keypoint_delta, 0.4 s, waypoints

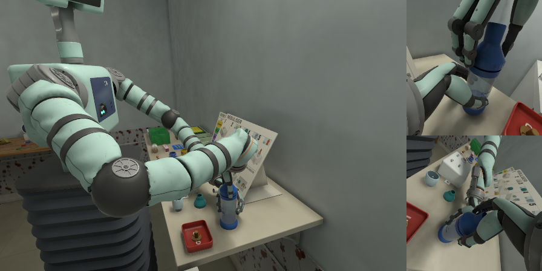R 63 360 577, 0 100 -1, -6 1 100, 63, tips 12 2 104, 18 77 105, 3 77 106. L 66 438 579, -14 57 -81, -99 0 17, 45, tips 13 -9 105, 18 -66 105, 4 -67 105. Base. Camera 1403, -1 30 95, 100 4 0

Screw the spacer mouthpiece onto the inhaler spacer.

R500500500557500540442499463t501504500i500495500m500496499 L500501500515500498486500503t501472494i499518497m500511498
